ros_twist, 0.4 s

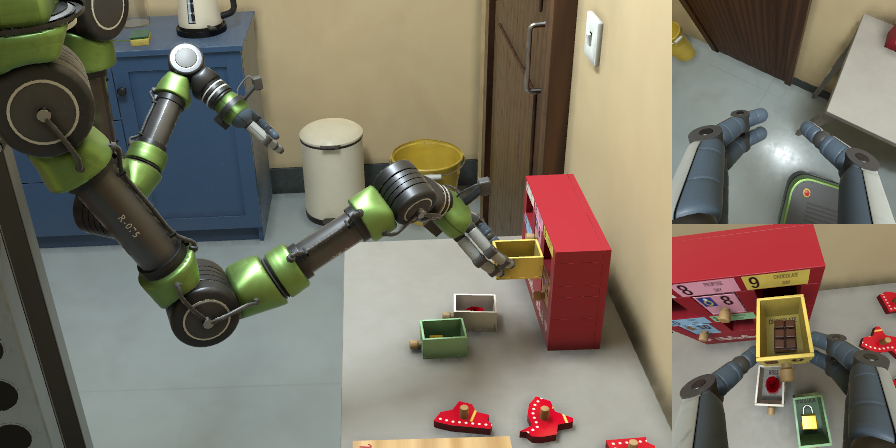R 714 -91 166, 68 -12 -72, -18 -98 0, 50, tips 0 -33 145, 12 34 146, -12 34 146. L 385 395 198, 63 13 -76, 21 -98 0, 36, tips 0 27 146, 12 -26 147, -12 -26 147. Base. Camera 309 -1229 920, 10 86 -50, 99 -15 -6

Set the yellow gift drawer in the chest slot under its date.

right_twist: {linear: {x: 0.039, y: 0.001, z: -0.004}, angular: {x: -0.03, y: -0.03, z: 0.00}}
right_gripper: {position: 0.035}
right_thumb: {thumb_x: 0.000, thumb_y: 0.000, thumb_z: 0.000}
right_index: {index_x: 0.000, index_y: 0.000, index_z: 0.000}
right_middle: {middle_x: 0.000, middle_y: 0.000, middle_z: 0.000}
left_twist: {linear: {x: 0.000, y: 0.000, z: 0.000}, angular: {x: 0.00, y: 0.00, z: 0.00}}
left_gripper: {position: 0.036}
left_thumb: {thumb_x: 0.000, thumb_y: 0.000, thumb_z: 0.000}
left_index: {index_x: 0.000, index_y: 0.000, index_z: 0.000}
left_middle: {middle_x: 0.000, middle_y: 0.000, middle_z: 0.000}
cmd_vel: {linear: {x: 0.000, y: 0.000}, angular: {z: 0.000}}
